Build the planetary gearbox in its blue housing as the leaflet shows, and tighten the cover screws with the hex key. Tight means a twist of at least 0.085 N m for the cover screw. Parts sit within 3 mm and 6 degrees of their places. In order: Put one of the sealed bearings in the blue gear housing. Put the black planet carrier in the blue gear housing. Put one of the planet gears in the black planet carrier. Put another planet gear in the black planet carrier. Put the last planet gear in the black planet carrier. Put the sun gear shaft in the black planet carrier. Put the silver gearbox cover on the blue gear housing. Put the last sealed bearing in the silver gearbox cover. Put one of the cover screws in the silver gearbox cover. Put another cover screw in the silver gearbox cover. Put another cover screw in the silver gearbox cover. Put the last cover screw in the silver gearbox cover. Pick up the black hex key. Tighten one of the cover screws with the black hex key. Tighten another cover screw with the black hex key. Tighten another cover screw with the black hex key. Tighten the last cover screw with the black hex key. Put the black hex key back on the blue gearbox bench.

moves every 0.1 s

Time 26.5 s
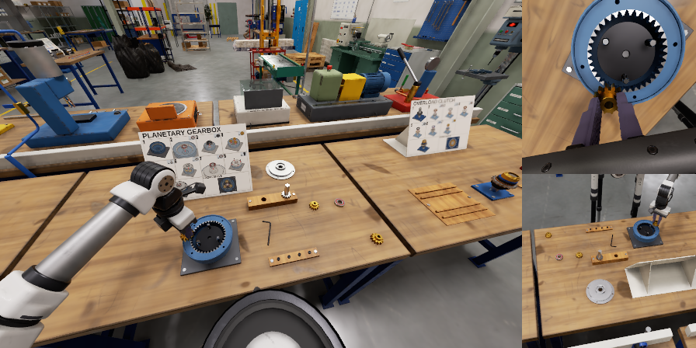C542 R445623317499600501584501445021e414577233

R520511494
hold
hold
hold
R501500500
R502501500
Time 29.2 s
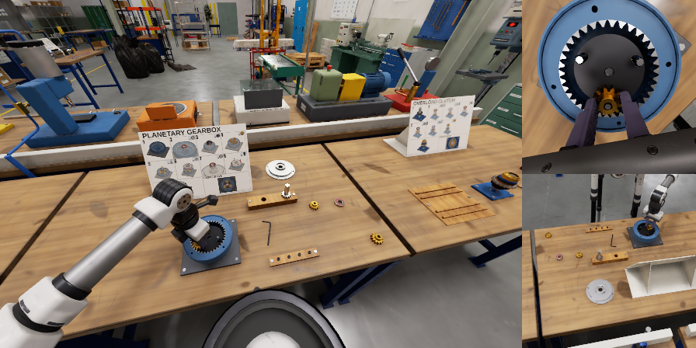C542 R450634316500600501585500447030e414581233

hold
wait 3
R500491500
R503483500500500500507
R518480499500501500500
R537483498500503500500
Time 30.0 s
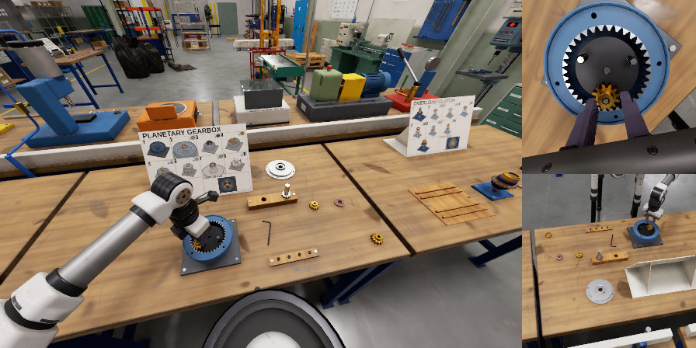C542 R453629316500600501585500447030e414578234

R554492499500504500500
R563501502500504499500e498497548
R566507509499504499500e501499565
R565509517499504500500e506500577
R563509523500505500500
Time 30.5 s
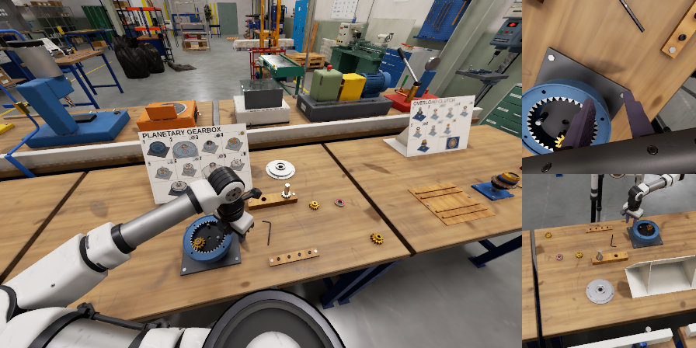C542 R484628319500600500581500441037e414576262

R561509528500505499500
R560508531500504499500
R559509533500504499500
R558509535500504500500
R557509537500504500500
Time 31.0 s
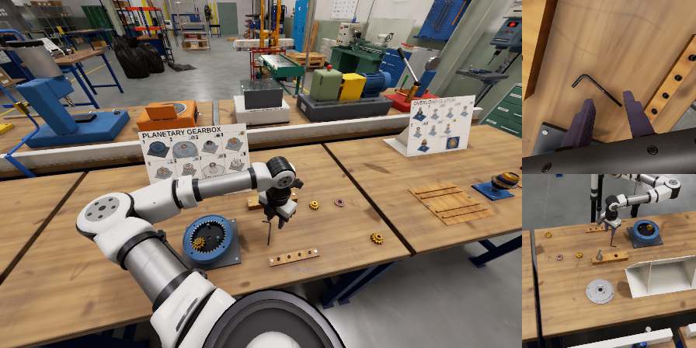C542 R515633335500600500576500435037e431575302

R556508538501504500500
R556509538501504499500e550508546
R556509538500504499500e553510541
R555510538500504500500
R550509535500504500500
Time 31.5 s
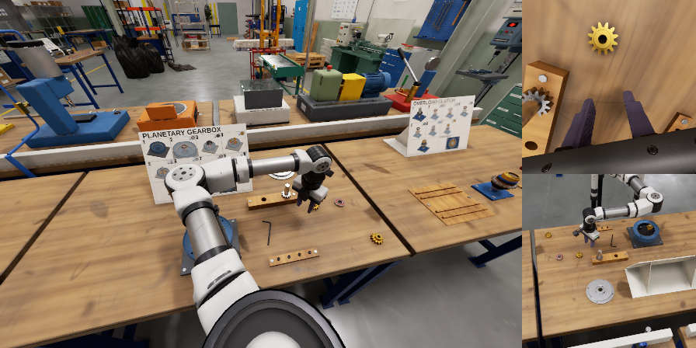C542 R545637355500600499571500430037e459578326

R542507530501504500500
R525504519
hold
hold
R499500501
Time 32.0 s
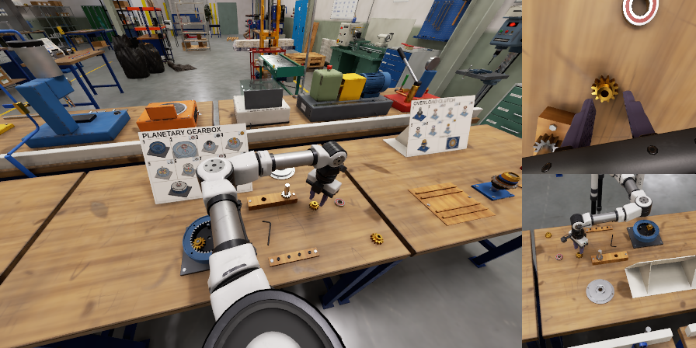C542 R556639363499600500569500427037e472579332

R500501501500500499500
R499502504
R497504506
R498507505
R499511502
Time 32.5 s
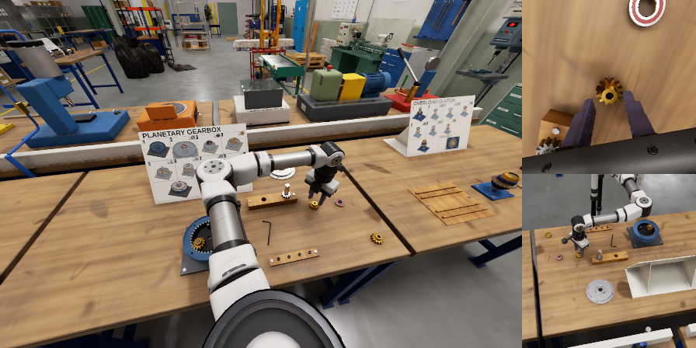C542 R556641365500600500569500427037e471580332

R500513500
R500514500500500500463
R500509500
R500504500
hold
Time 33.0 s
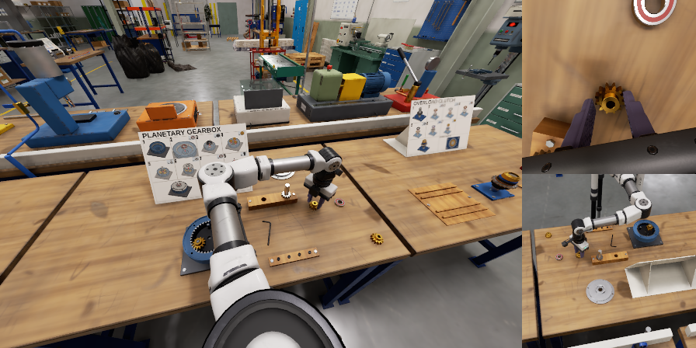C542 R556646365500600500569500427035e471582332

hold
R500501500
hold
hold
hold
R488488494500502500500
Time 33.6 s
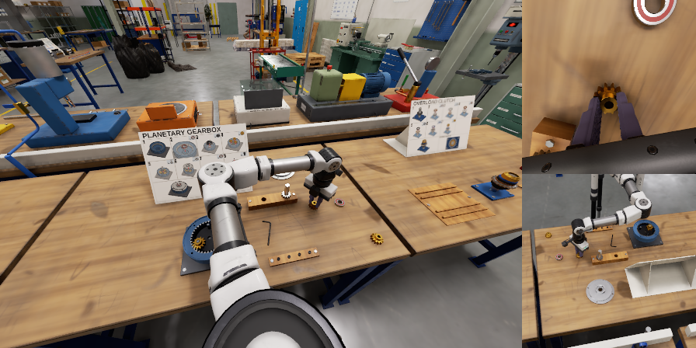C542 R555646364500600500568500427021e471582332

R474477487500503500500
R458474480500504500500
R449479475500504500500
R443484473500504500500e446495466
R442487473500505500500
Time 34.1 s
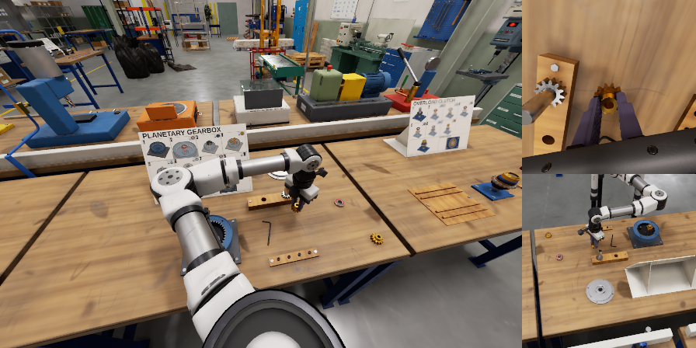C542 R532636352500600501563500422021e450577321

R442488474499505500500
R441488475499505500500
R440487478500505501500
R439487480500505501500
R438487482500505500500e466498441
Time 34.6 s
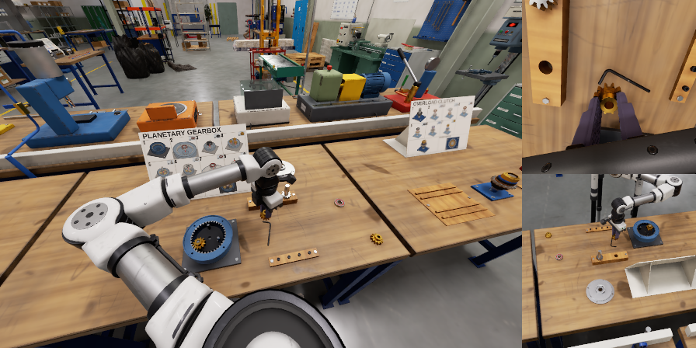C542 R501630340500600501556500417021e427575295

R437488484500505500500e470502439
R437488485499505500500
R437488488499504501500
R436491489500504501500
R438493489500505500500
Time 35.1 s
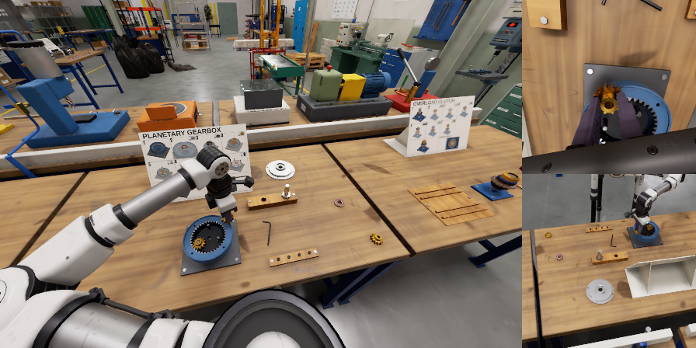C542 R468624333500600500548500412021e415575264

R449501490500504500500
R462509493500503501500
R480510497500502501500
R493506500
hold
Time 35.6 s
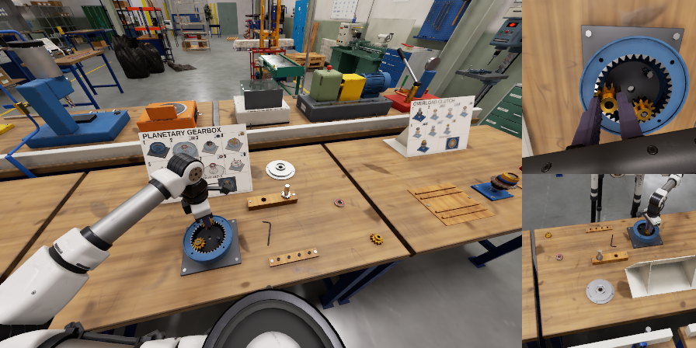C542 R455627331500600500545500411021e413577251

hold
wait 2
R499501500500501500500
R499502500
R499503500
R500504500
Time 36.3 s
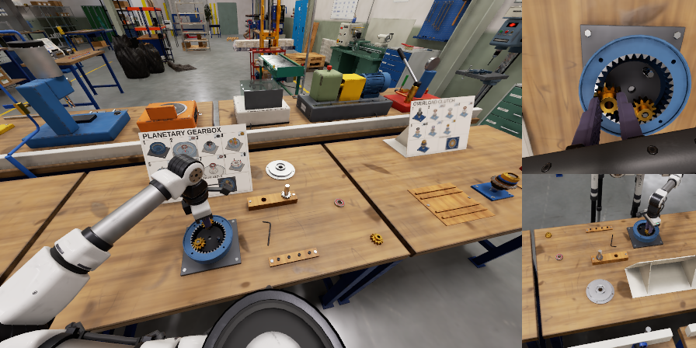C542 R455628331500600500544500410021e413578251

R500505500
R500505500
R500505500
R500505500
R500505500e500506500
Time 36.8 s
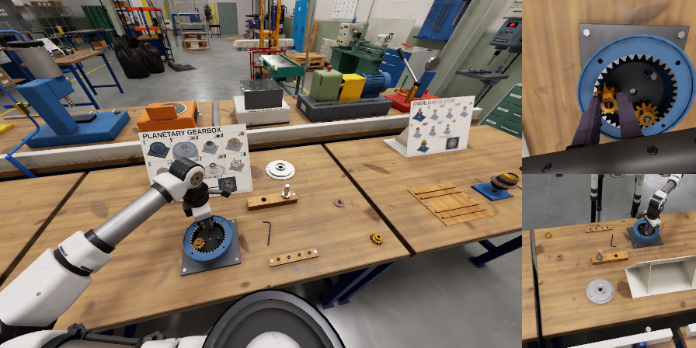C542 R455631331500600500544500410021e413579251

R500504500
R500504500
R501504500
R501505500
R501505500
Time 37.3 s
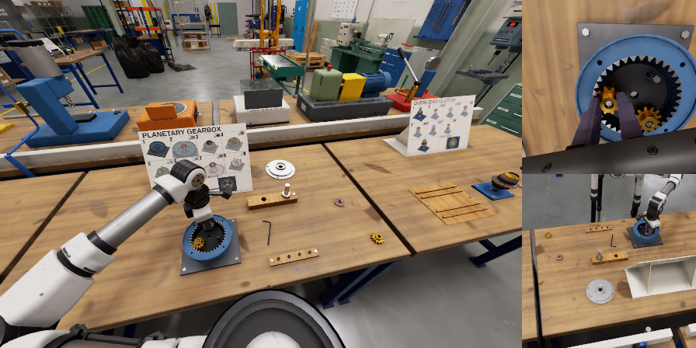C542 R455633331500600500544500410021e413580251

hold
hold
hold
R500500500500501499510
R500500500500501499509
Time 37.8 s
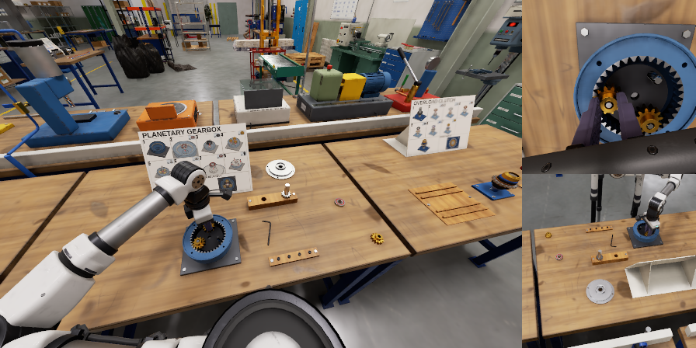C542 R455633331500600500543500410021e413581251

hold
hold
hold
hold
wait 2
R500491500
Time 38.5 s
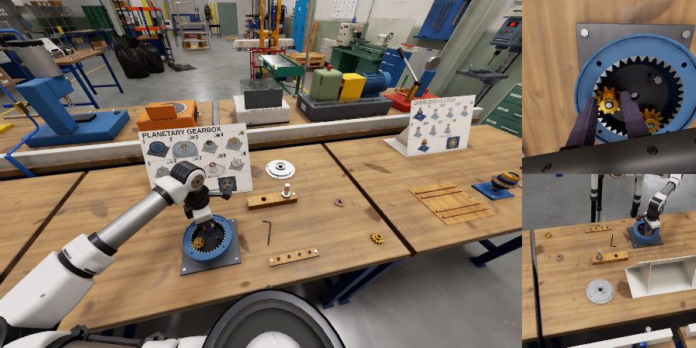C542 R455633331501600500543500410030e413581250

R504483500500499500507
R520480499500497500500
R539483498500496500500
R555491498500495500500
R564500498500494500500
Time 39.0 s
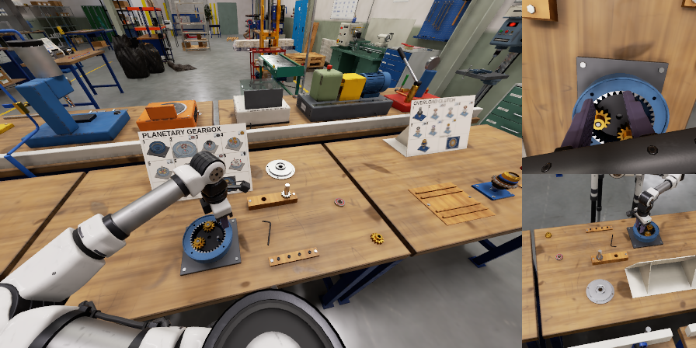C542 R472626330500600500549500413037e414576259

R569505498500493500500e511498554
R569507497499493500500
R569507497499493500500
R568507497500493499500
R569506497500493499500
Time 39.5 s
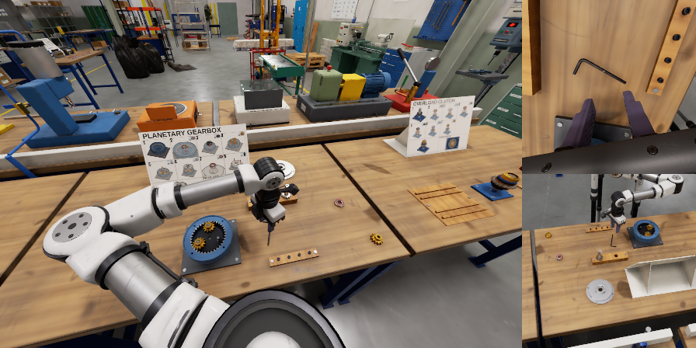C542 R508630329500600500560500420037e424574290

R569507497500493499500
R569507498500493500500e550500562
R568507497500493500500e556503557
R568507497500493500500
R569507497500494499500
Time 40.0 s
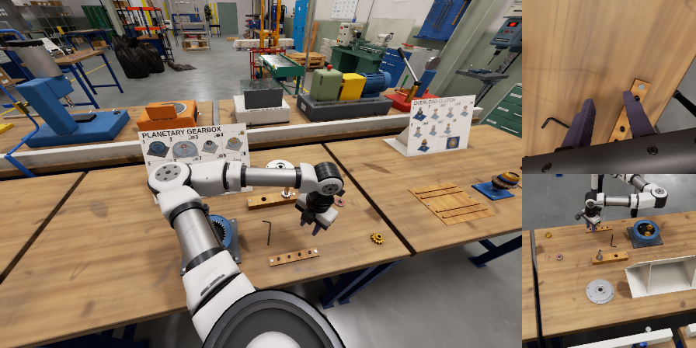C542 R544633328499600500569501428037e451573321

R569507497500494499500
R568507497500493499500
R568507498500493500500
R568507498500493500500e569507519
R568507498500493499500
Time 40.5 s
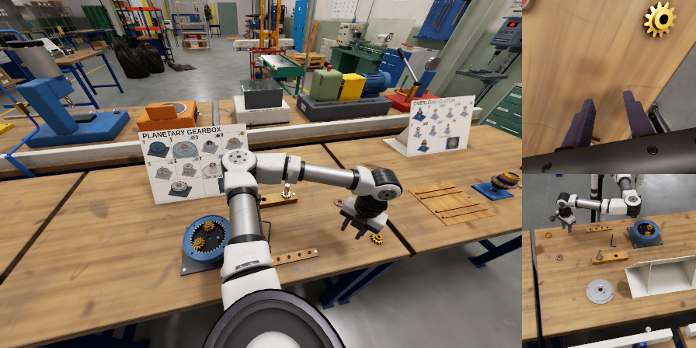C542 R580637326499600500577500437037e487575336

R567507498500493499500
R562507499501494500500
R553506499501495500500
R532504500
R512501501500499499500
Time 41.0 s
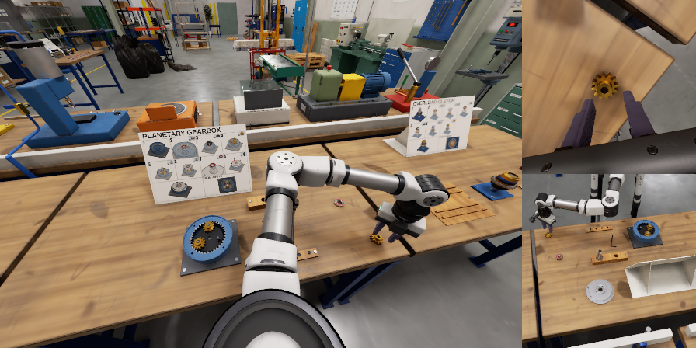C542 R605640326499600500582501443037e515577337

hold
R499500501
hold
hold
R500501504
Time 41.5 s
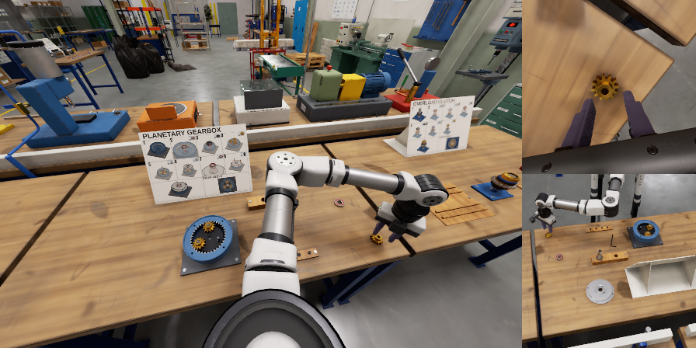C542 R605640326500600500582500443037e515577337

R500504507
R500508506
R500511502
R500513500
R500514500500500500463
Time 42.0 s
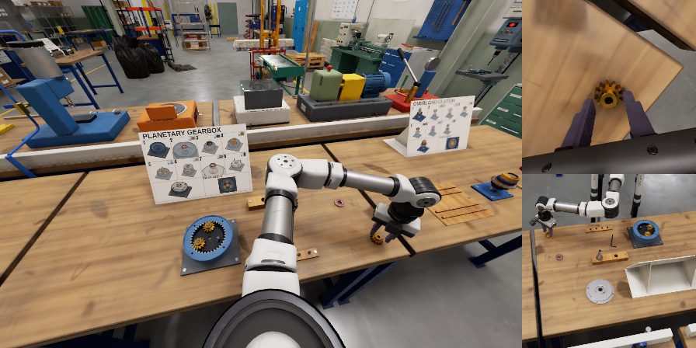C542 R605645328500600500582500443037e515579337

R500510500
R500505500
hold
hold
hold
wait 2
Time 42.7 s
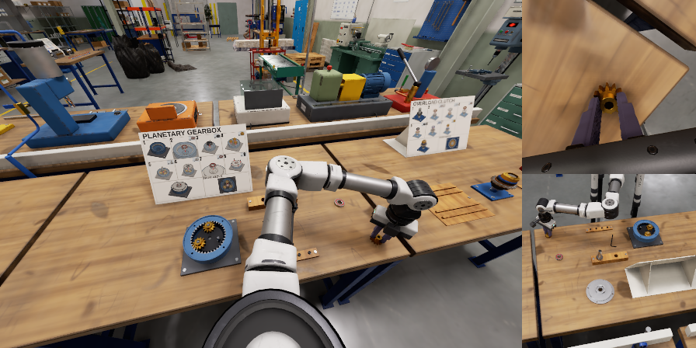C542 R605647328500600500582500443021e515581337

R485488500
R468477499500499500500
R451475498
R440482496e440494499
R435487496500500500500e434496495
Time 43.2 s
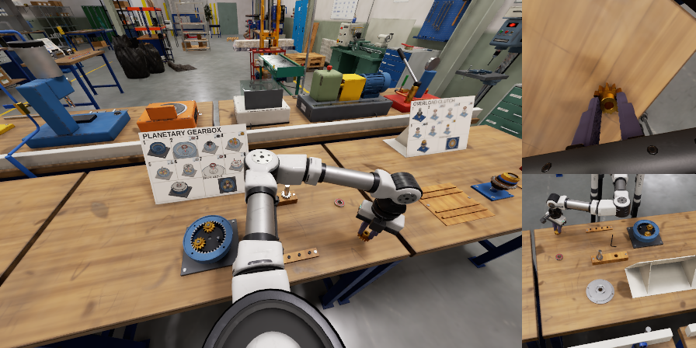C542 R587638327500600500583500444021e497576338

R433489496
R433489497500499500500
R433490496
R433490497
R433490497
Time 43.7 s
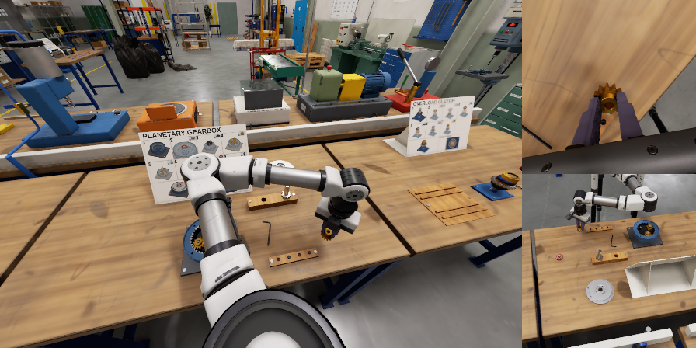C542 R552633325501600501583500445021e462573327

R433490496499499501500e434498456
R433490496e439501450
R433490497e441503443
R433490497500499500500
R433491496
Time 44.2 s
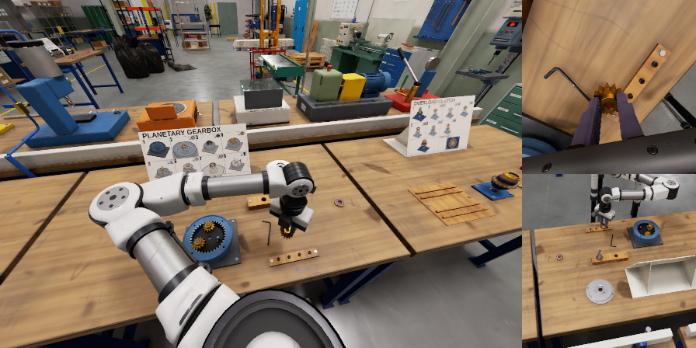C542 R518628323501600500584499446021e430573300

R433490496
R433490497500500501500
R432491497500499501500
R432492497
R434495497e490511438
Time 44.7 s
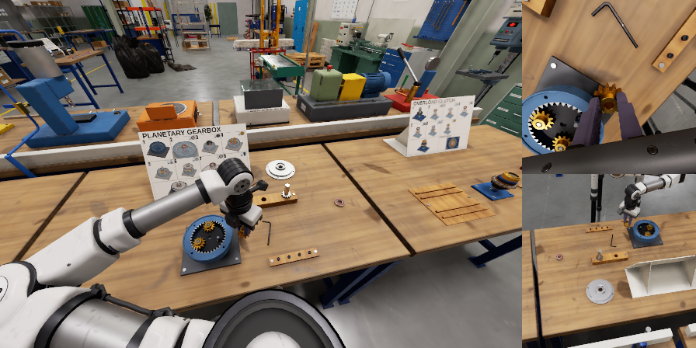C542 R483623320501600500585500447021e414574262

R445503497e495512451
R459511498e498511466
R478511499
R492506501
hold
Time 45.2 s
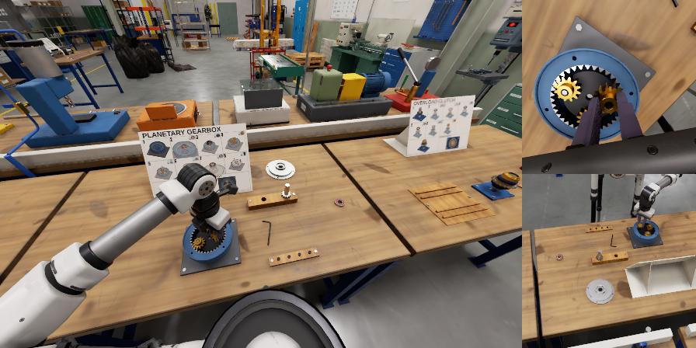C542 R465626319500600500585500447021e413579246

hold
hold
R500500500500499500500
R500501499500495500500
R499502498500492500500
R499503499500494500500
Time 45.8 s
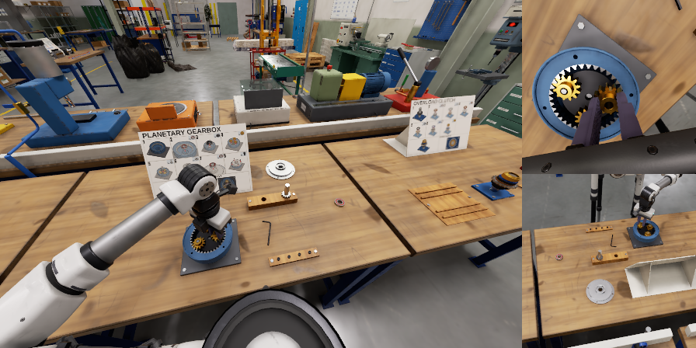C542 R465627319500600500588500452021e413579246

R500504500
R500505500
R500505500
R500505500
R500505500
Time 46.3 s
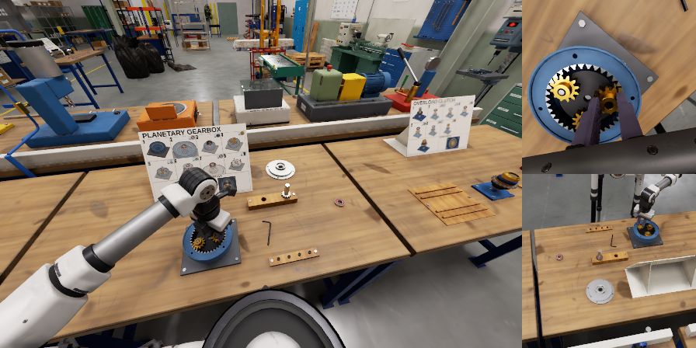C542 R465629319500600500589500454021e413580246

R500506500
R500506500
R500505500
R500500500
hold
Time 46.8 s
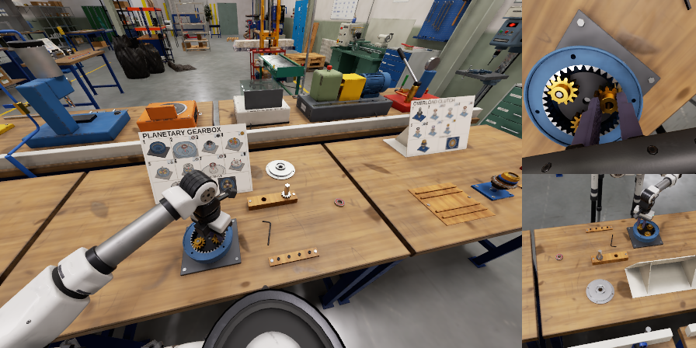C542 R465631319500600500589500454021e413581246

hold
hold
hold
R500499500
R500496500
R501488500
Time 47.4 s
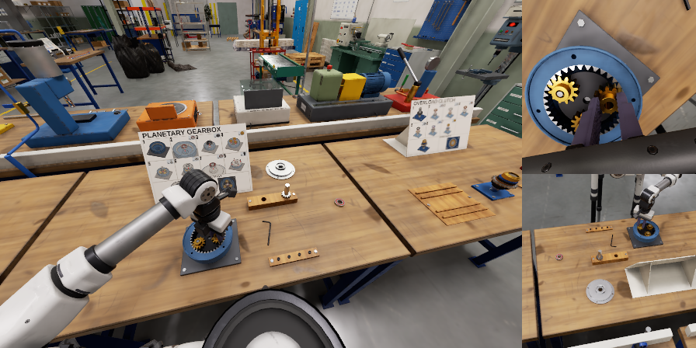C542 R465630319500600500589500454021e413581245

R501484500
R501489500
R500496500
hold
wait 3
R499499500
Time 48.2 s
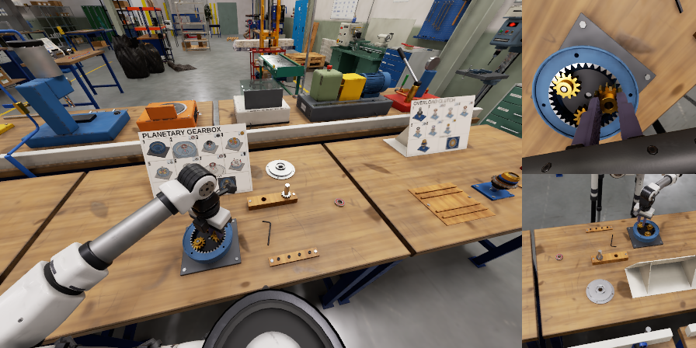C542 R465626319500600500589500454021e413578246

hold
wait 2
R500500500500499500500
hold
R500501499500499500500
R500503499500499500500
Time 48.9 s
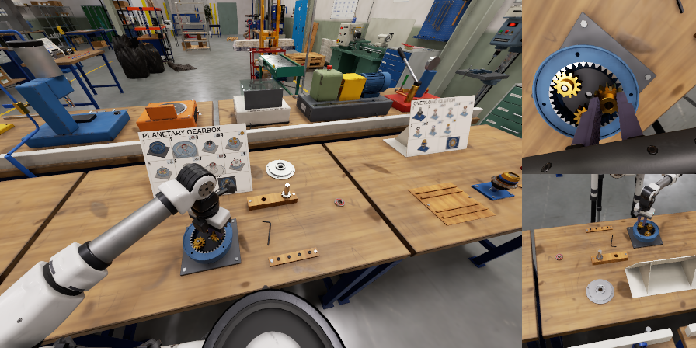C542 R465626319500600500589500455021e413578246

R500505500
R500506500
R500506500
R500505500
R500505500
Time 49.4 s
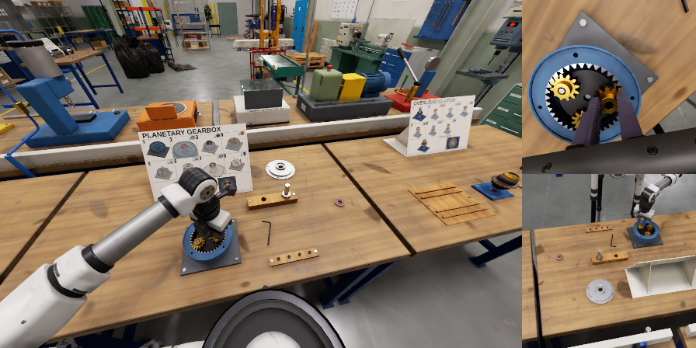C542 R465629319500600500590500455021e413580245

R500506500
R500506500
R500506500
R500500500
hold
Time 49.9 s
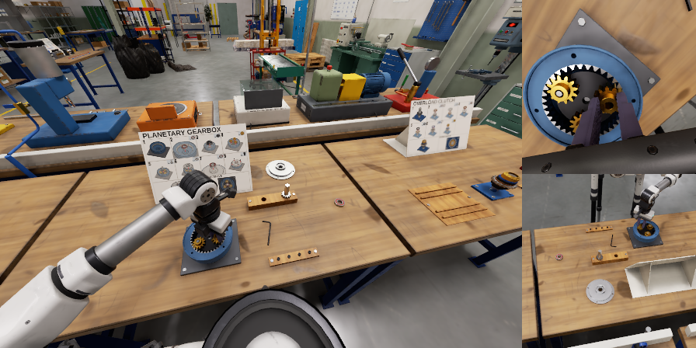C542 R465631319500600500589500455021e413581245

hold
hold
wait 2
R501494500
R501490500
R500487500
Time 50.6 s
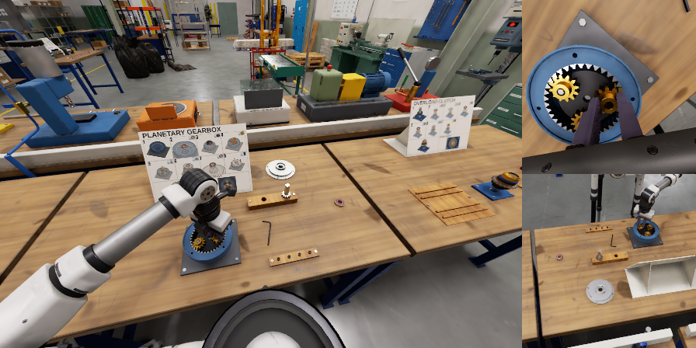C542 R465629319500600500590500455021e413579246

R500488500
R500492500
hold
hold
hold
R500501500500501500500
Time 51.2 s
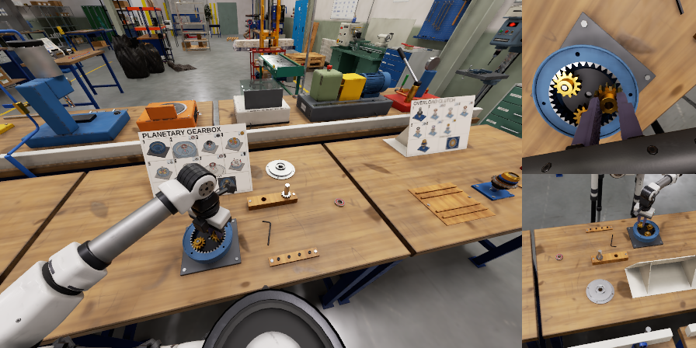C542 R465626319500600500589500455021e413578246

R500502500500502500500
R500503500500502500500
R500504500
R500505500
R500505500
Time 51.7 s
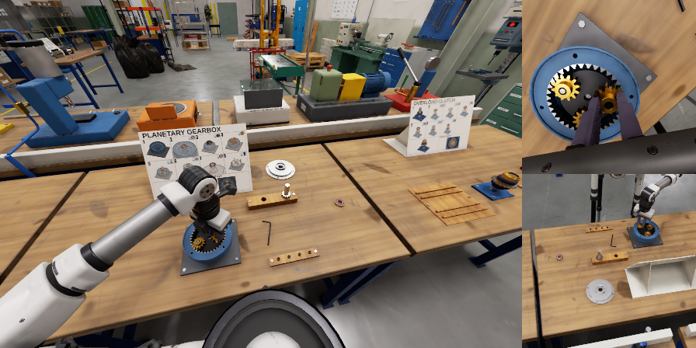C542 R465628319500600500588500453021e413579246

R499505500
R499505500
R499505500
R500504500
R500503500500502500500
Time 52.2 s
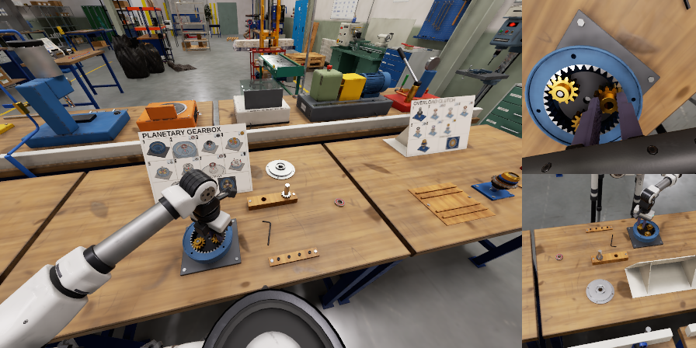C542 R465631319500600500588500453021e413580245

R500502500500504500500
R500501500500502500500
R500501500500494500500
R500502500500493500500
R500502500500499500500
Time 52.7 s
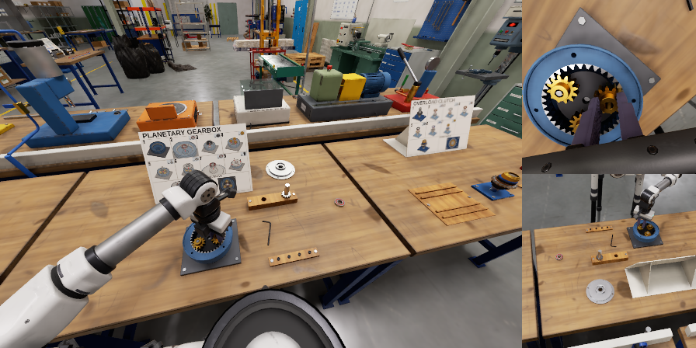C542 R465632319500600499590500456021e413580245

R500504501500503500500
R501504500
R501504500
R501504500
R500503500
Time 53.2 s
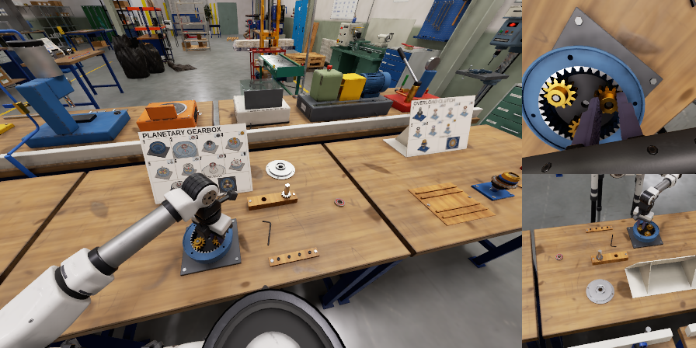C542 R465634319500600499588500453021e413581245

hold
hold
hold
R500500500500500500510
R500500500500500500509
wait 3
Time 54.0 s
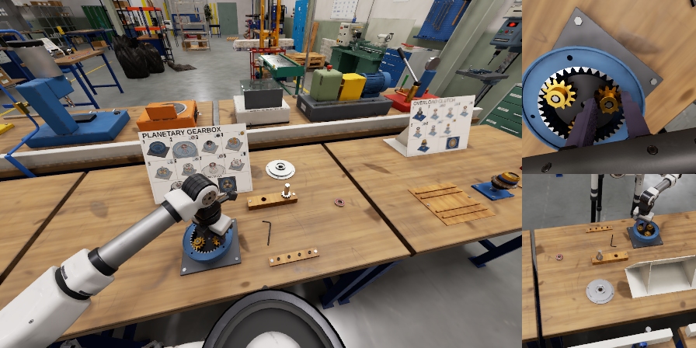C542 R465634319500600499588500453030e413581245

hold
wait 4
R500491500
R503483502500500500505
R515477513
R530478526
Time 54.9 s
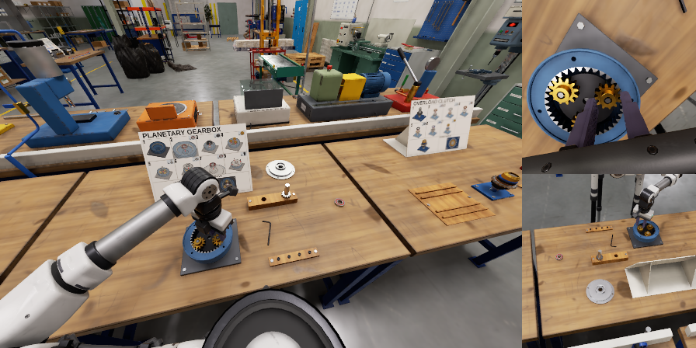C542 R467628321500600500589500453030e413578249

R543484537
R551492543e515491576
R554496545e523496578
R555497546e528496573
R555497546e534494568
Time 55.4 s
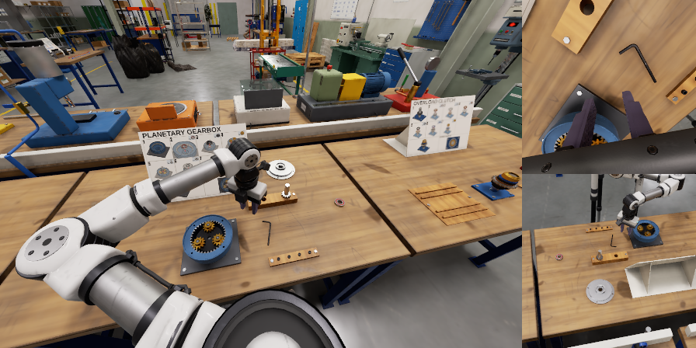C542 R493623342500600499588500453035e422573287

R555498546
R554498546
R553498545
R550498542
R543498537
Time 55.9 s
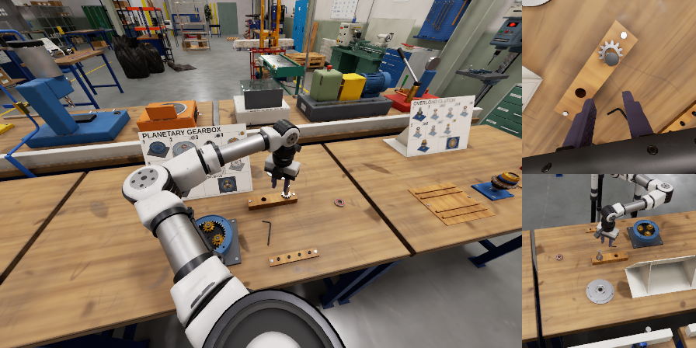C542 R520621366500600499588500453035e445570316

R525499523
R508500509
hold
hold
R500501500
